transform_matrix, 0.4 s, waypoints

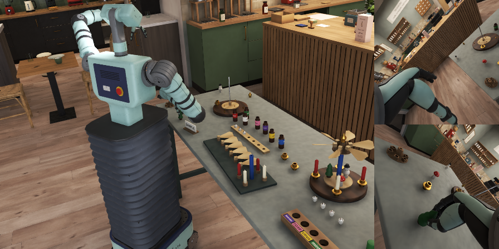R 374 -20 51, 0 0 -100, 99 -11 0, 9, tips 13 28 104, 18 52 105, 4 46 105. L 502 379 453, 0 0 -100, -91 42 0, 81, tips 13 10 103, 18 -89 104, 3 -90 105. Base. Camera -1058 -1270 928, 68 58 -45, 60 -79 -10
right matrix: 0.108 0.994 0.000 0.374 0.994 -0.108 0.003 -0.020 0.003 0.000 -1.000 0.051; gripper: 0.009; thumb: 0.013 0.028 0.104; index: 0.018 0.052 0.105; middle: 0.004 0.046 0.105
left matrix: -0.423 -0.906 -0.002 0.502 -0.906 0.423 -0.001 0.379 0.001 0.001 -1.000 0.453; gripper: 0.081; thumb: 0.013 0.010 0.103; index: 0.018 -0.089 0.104; middle: 0.003 -0.090 0.105
base: 0.000 0.000 0.000

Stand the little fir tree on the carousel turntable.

right matrix: 0.169 0.986 -0.001 0.390 0.986 -0.169 0.003 -0.039 0.002 -0.002 -1.000 0.092; gripper: 0.000; thumb: 0.014 0.033 0.103; index: 0.017 0.048 0.104; middle: 0.004 0.047 0.104
left matrix: -0.423 -0.906 -0.002 0.502 -0.906 0.423 0.001 0.379 0.000 0.002 -1.000 0.453
